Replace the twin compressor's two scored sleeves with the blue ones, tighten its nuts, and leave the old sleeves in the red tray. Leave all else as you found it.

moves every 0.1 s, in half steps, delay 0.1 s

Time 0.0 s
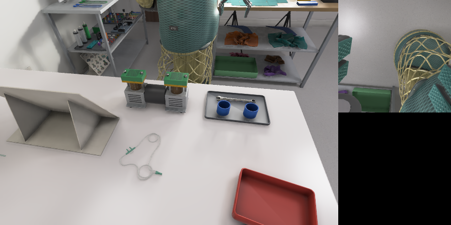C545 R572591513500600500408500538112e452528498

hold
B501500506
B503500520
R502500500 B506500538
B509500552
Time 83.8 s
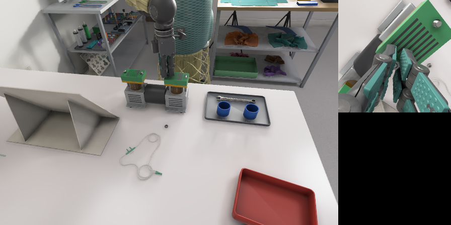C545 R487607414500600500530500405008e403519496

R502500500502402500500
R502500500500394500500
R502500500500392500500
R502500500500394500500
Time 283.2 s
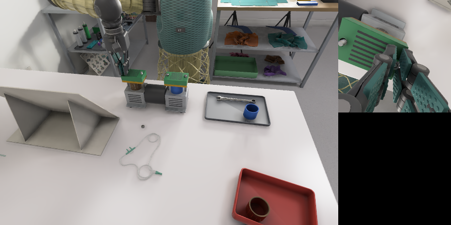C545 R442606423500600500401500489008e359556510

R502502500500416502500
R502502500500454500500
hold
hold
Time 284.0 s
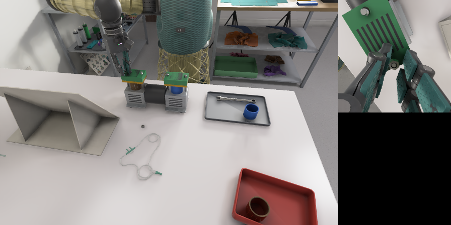C545 R442607423500600500418500443020e358559510

R502498500500504500500
R502500500500534500500
R500500500500574500500
R502498502500596500500
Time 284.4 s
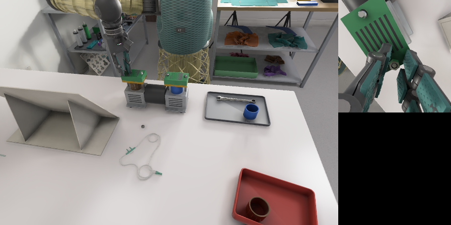C545 R442607423500600500408500460020e359557510

R502500502500600500500
R500498500500600500500e504486503
R500500500500600500500
R500500500500600500500
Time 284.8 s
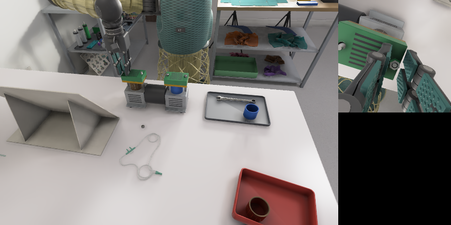C545 R442607423500600500406500534020e359553511

R502498500500600500500
R502498500500602498500
R500500500500600498500e503486505
R500500500500602500500
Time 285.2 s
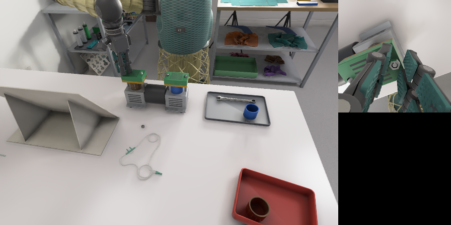C545 R442607423500600500456500590020e360549512

R502498500500600500500
R502496500500600500500
R502498500500600500500e505480505
R500500500500602500500
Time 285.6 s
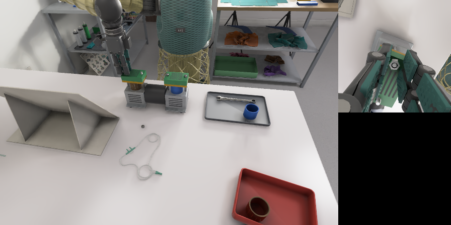C545 R442607423500600500531500595020e362544513

R500500500500602500500
R502498500500604500500
R502498500500606500500
R500500500500606500500e507478507
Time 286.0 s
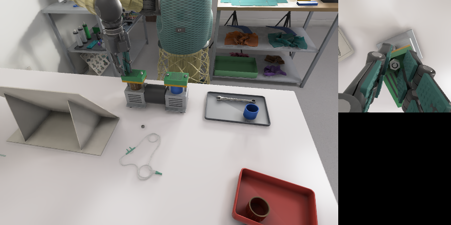C545 R442607423500600500589500545020e364538514

R500500500498606500500
R500500500500604500500
R502496500500606500500
R502498500500606500500
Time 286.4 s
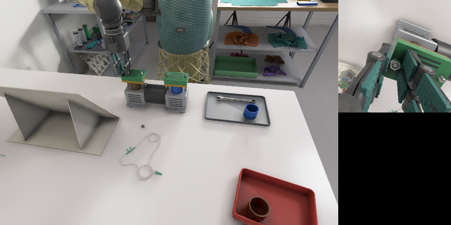C545 R442607423500600500594500467020e367532516

R502498502500604500500
R500498500500604500500e515472508
R500498500500606500500
R500500500500596500500
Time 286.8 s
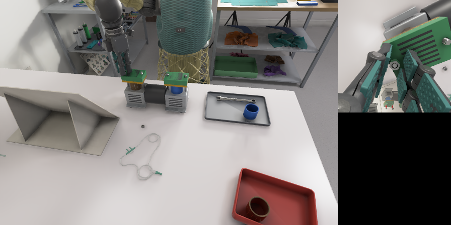C545 R442607423500600500541500409020e371525518

R502498500500556500500
R502498500500518500500
R500500500
hold
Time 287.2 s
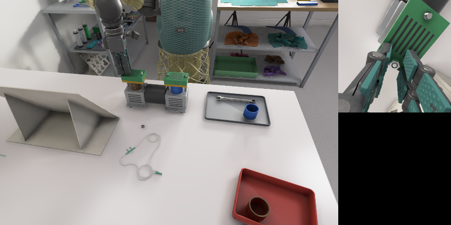C545 R442607423500600500507500400020e373522518

R502500500500500500480
hold
R500500500
hold
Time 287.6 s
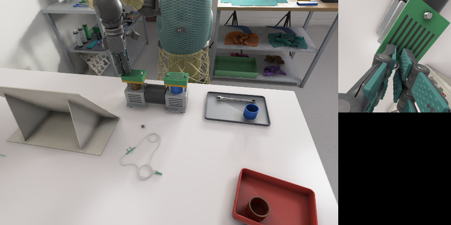C545 R442607423500600500507500400008e373522518

R500500500500488500500
R500500500500450500500
R500500500500414500500
R500500500500398500500
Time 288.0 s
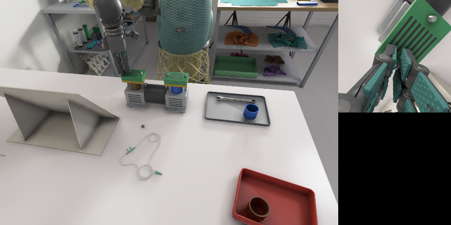C545 R442607423500600501532500405008e370525517

R500500500500394500500
R500500500500394500500
R500500500498394500500e479538493
R500500500498394500500
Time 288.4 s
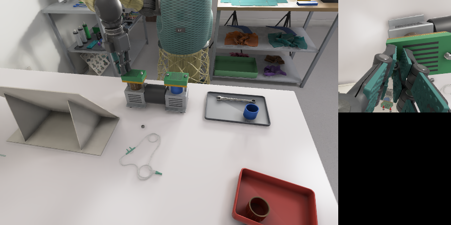C545 R442607423500600501590500457008e366533516

R500500500500394500500
R500500500500394502500
R500500500500394500500
R500500500500394500500e487532492
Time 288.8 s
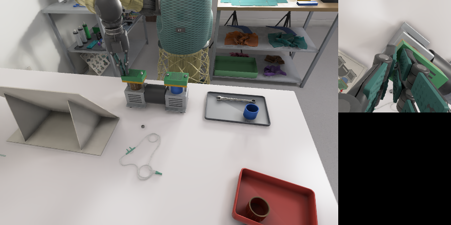C545 R442607423500600500593500536008e364539514

R500500500500396500500
R500500500500398500500
R500500500500398500500
R500500500500398500500
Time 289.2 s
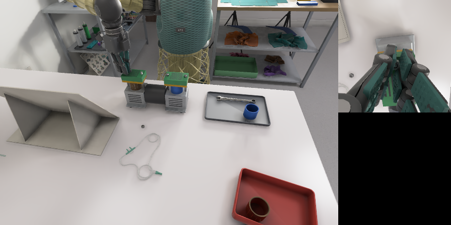C545 R442606423500600500540500592008e361545513

R500500500500400502500
R500500500500400502500e493528493
R502500500500400500500
R500500500500400500500
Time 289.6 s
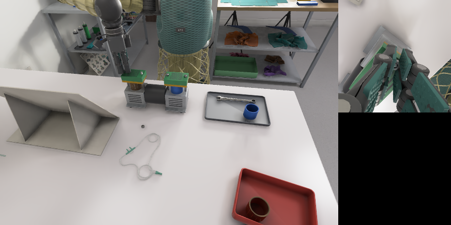C545 R442606423500600500465500594008e360550512

R500500500500400500500
R500500500500400500500
R500500500500400500500
R502500500500400502500
